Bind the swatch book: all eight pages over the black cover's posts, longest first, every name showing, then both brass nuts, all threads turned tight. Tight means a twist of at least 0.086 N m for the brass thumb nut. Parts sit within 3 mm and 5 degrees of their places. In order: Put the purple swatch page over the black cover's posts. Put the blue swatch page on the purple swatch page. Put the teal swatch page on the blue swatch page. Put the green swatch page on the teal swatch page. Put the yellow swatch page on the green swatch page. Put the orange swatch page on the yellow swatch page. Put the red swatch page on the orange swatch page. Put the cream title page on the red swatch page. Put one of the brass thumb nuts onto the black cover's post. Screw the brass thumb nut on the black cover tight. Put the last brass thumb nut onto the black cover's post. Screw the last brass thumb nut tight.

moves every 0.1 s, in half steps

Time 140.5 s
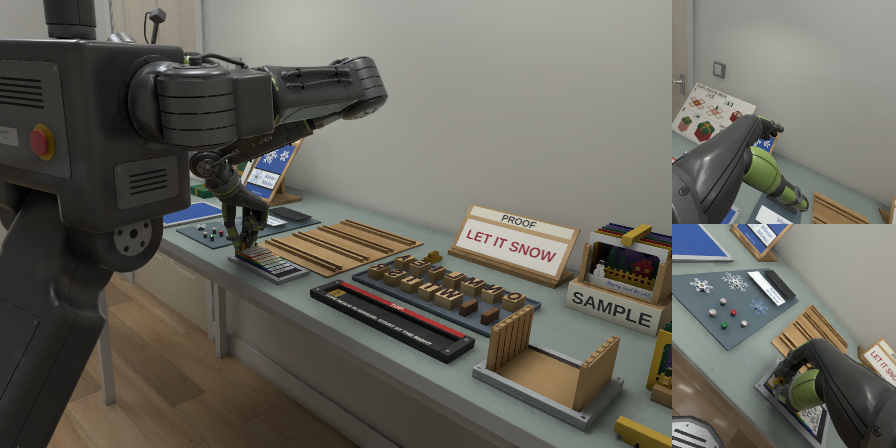C517 R454592509500600500553500585007t515536624i524558625m506557625r490540564l479539557e509512481 L434516566585552508493526404096t515512623i521394624m504394625r487393622l472396602e356565539

R500498497500546500500t501512496i499493498m500493497r500500497
R499500499500578500500r500500497l500500498
R497500500500602500500r500500497l500500498e444536540
R497500500500612497500e434500544
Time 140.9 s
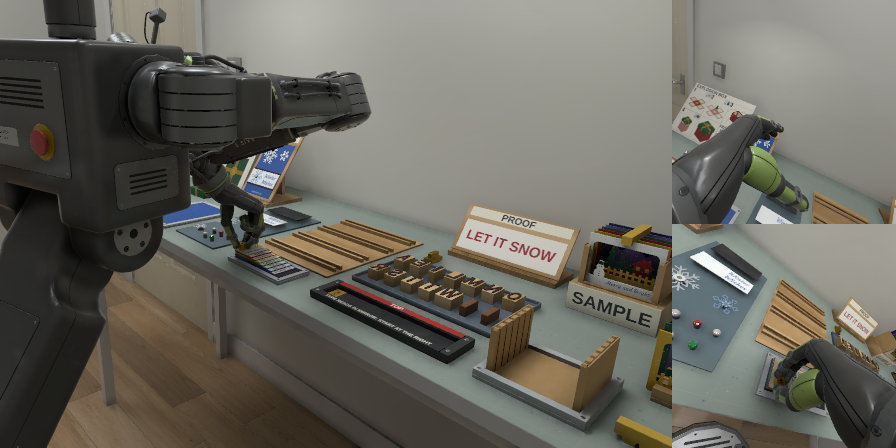C517 R454593509499600500588501547007t515536624i524557625m506557625r490540560l479540554e501519487 L435516566585552508493526404096t515512623i521394624m504394625r487393622l472396602e356565539

R499500499500616497500r500501497l500501498e435472537 Le500498500
R499498499501618499500e453476524
R500498500501618501500e480502511
R500500500501618501500r499501498l500501498e494506503 Le499500499
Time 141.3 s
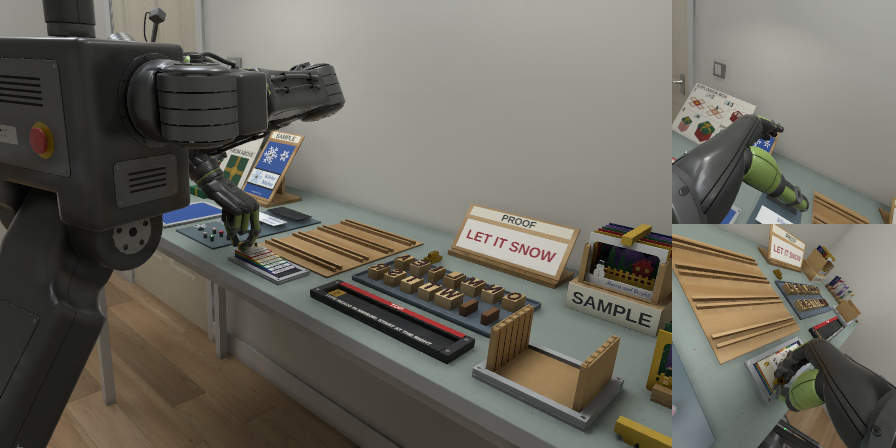C517 R453593510500600500593500462007t515536624i524557625m506557625r490541558l479541552e492515493 L434516566585552508493526404096t515512623i521394624m504394625r487393622l472396602e355565539

R500500500500618500500
R500498500500616500500e521516490
R500498500501618501500
R499498499503616500500
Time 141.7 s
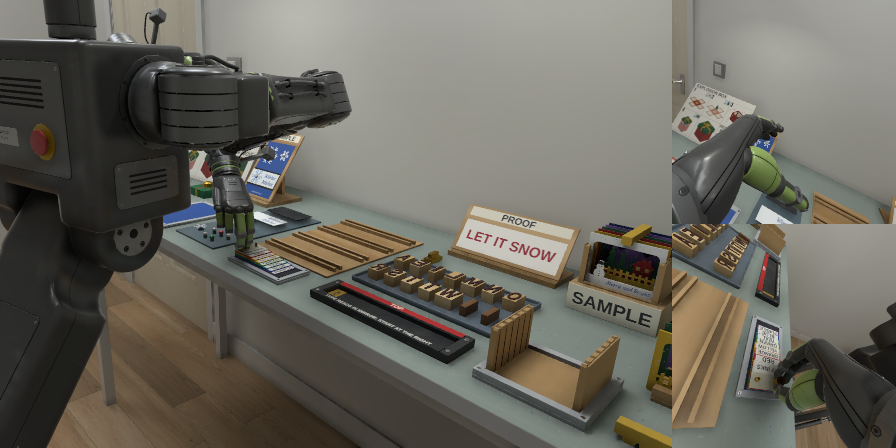C517 R454593510501600500529500404007t516536624i524558625m506557625r490542556l478542551e496518491 L434516566585552508493526404096t515512623i521394624m504394625r487393622l472396602e356565539

R500500500501616501500e561532459
R501500499501616501500t500509497r500501500 Le501502499
R500500497500616500500t500511497
R500498497500608500500t500511496e568504437
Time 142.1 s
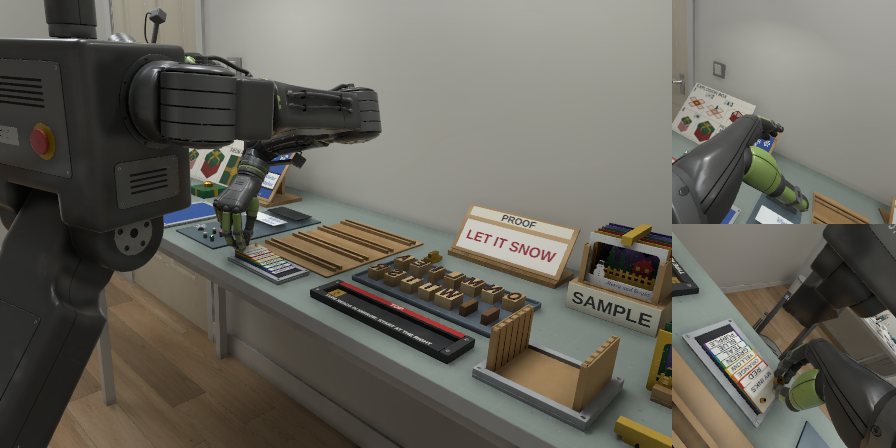C517 R454593510500600500455500411006t516536624i524558625m506557625r490542556l478542551e510524480 L435516566585552508493526404096t515512623i521394624m504394625r487393622l472396602e356566539

R501498499503592500500t500512496
R499500499503562500500t500508497i498495498m500496498
R499500499500528500500
Rt500509497
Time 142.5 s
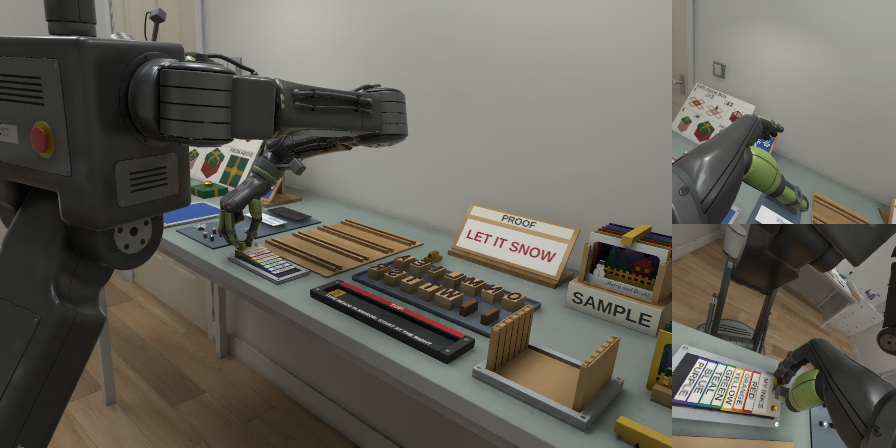C517 R454593510500600500413500451007t516535624i523557625m506556625r490543556l478542551e519523471 L435516566585552508493526404096t515512623i521394624m504394625r487393622l472396602e355565539

Rt500511497
Rt500513496i499494498m499495498
hold
R499498499501496501500t500506498i499497499m500497499
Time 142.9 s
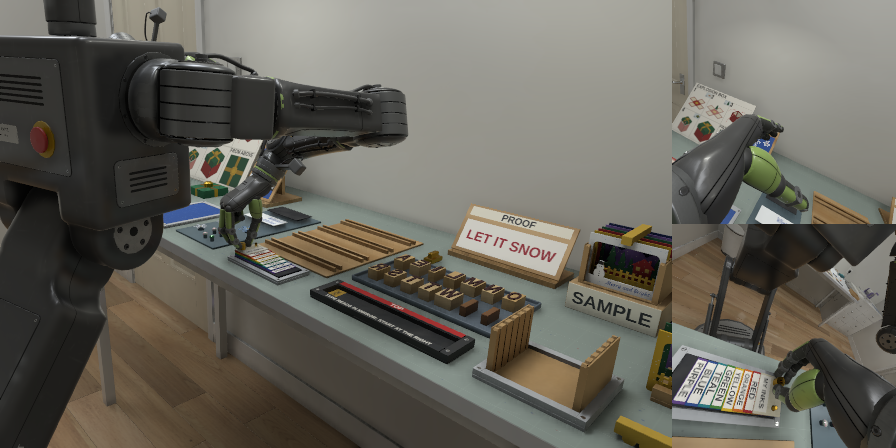C517 R454593510500600500413500451007t516535624i524558625m506556625r490543556l478542551e519523471 L435516566585552508493526404096t515512623i521394624m504394625r487393622l472396602e355565539

R499498499501490501500t500499500i499500500m501500500
R499498499500472500500t500497500i500502500m501502500
R497498497501446499500t500496500i500504500m500504500
R497498497501420499500m500504500
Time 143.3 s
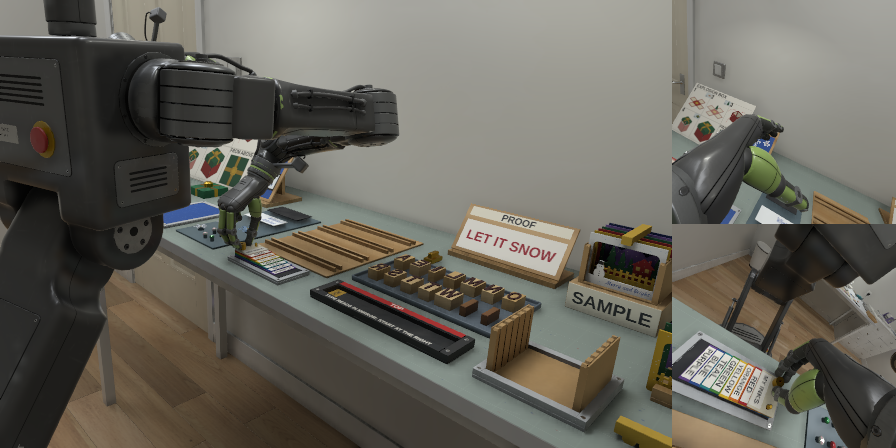C517 R454593510500600501430500428014t516531624i523561625m507559625r490543556l478542551e515523475 L435516566585552508493526404096t515512623i521394624m504394625r487393622l472396602e355565539

R499498499500400500500
R499498499499388499500i500502500m500504500r500499502l500499502
R500498497499384499500t499500500r500499504l500499503
R501496496500384500500t499499500r500497505l501498506
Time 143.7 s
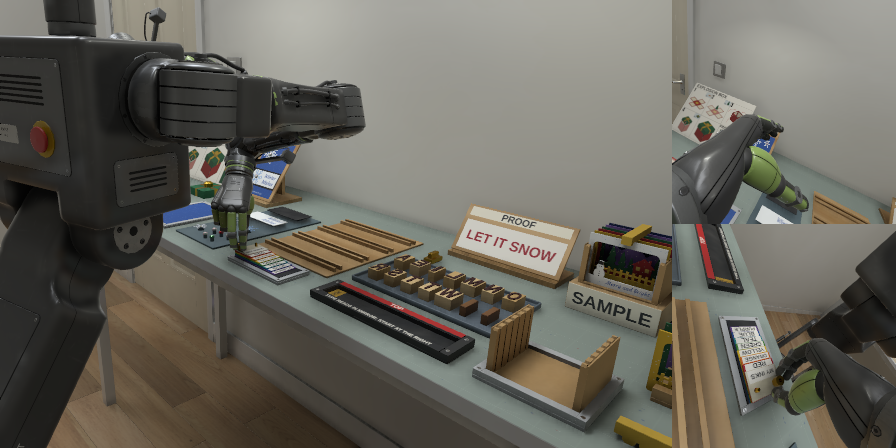C517 R454593510500600500505500400018t516530624i523563625m507564625r490541559l478541553e501522487 L434516566585552508493526404096t515512623i521394624m504394625r487393622l472396602e355565539

R501498496500384500500r500499506l500499504e445476536
R501498496500384500500
R501498496500384500500r500501503l500500502
R501498496500384500500r500500502
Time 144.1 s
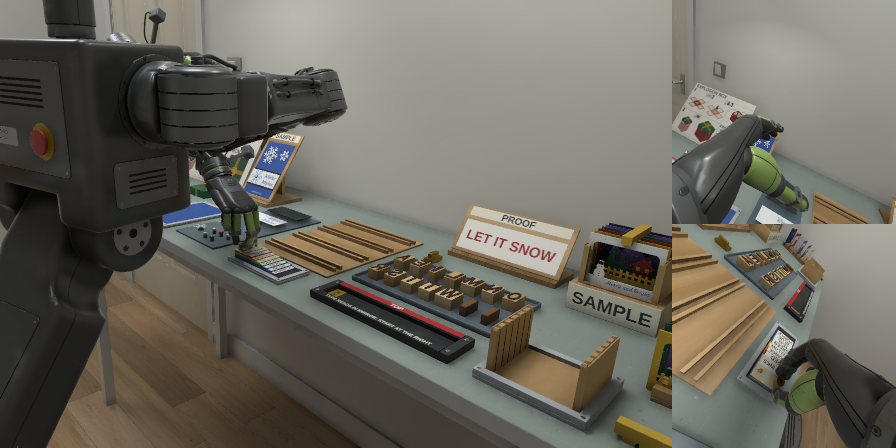C517 R454593510500600500580500440019t515530624i523563625m507564625r490541564l478540557e493517492 L434516566585552508493526404096t515512623i521394624m504394625r487393622l472396602e356565539

R500498497500386500500r500500502e490480504
R500498497500386500500l501500501
R503498497500386500500
R503498497500386500500l500500501e528468483
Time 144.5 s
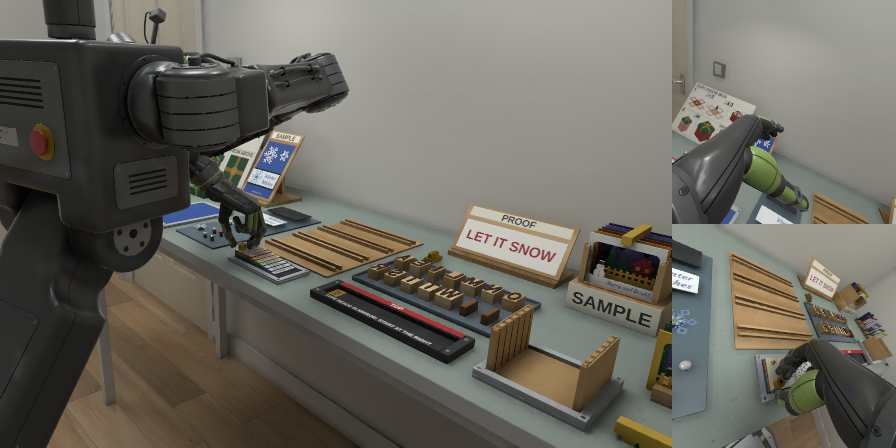C517 R454593510500600500598500522019t515530624i523563625m507564625r490541566l479540558e493511492 L434516566585552508493526404096t515512623i521394624m504394625r487393622l472396602e356565539

R503498497500386500500e544476473
R500498497500394500500l500499501e565506460
R500498497500410500500e578524450
R500500497500438500500e559528457
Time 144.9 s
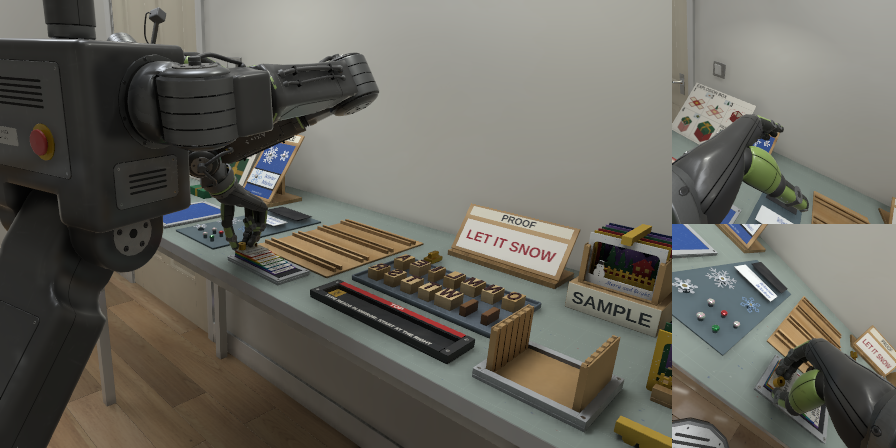C517 R454593509500600500558500581019t515530624i523563625m507564625r490541566l478539559e505511484 L435516566585552508493526404096t515512623i521394624m504394625r487393622l472396602e356565539

R500498497501472501500
hold
hold
hold
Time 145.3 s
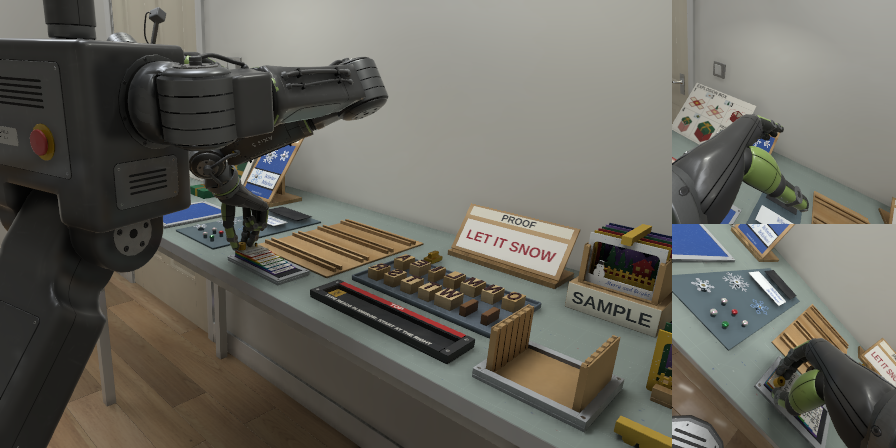C517 R454593509500600500552500585019t515530624i523563625m507564625r490541566l478539560e509512481 L434516566585552508493526404096t515512623i521394624m504394625r487393622l472396602e356565539

hold
Rt500504500i500495500m500495500
hold
Ri500495500m500495500
Rt500503501i500499500m500495500
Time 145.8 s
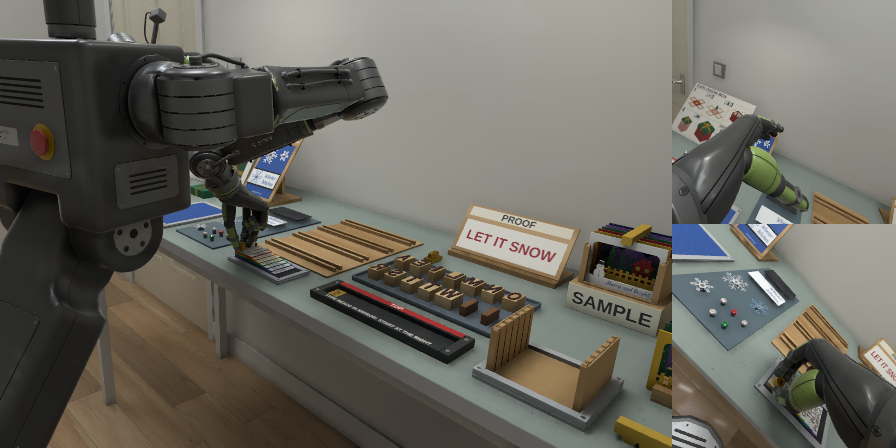C517 R454593509500600500553500585012t515533624i524560626m507560625r490541566l478539560e509512481 L435516566585552508493526404096t515512623i521394624m504394625r487393622l472396602e356565539

Rm500499500
Rt500503499i500497499m500498499
Rt501508496i499494498m499496497r500500497l501501498
Rm499495497
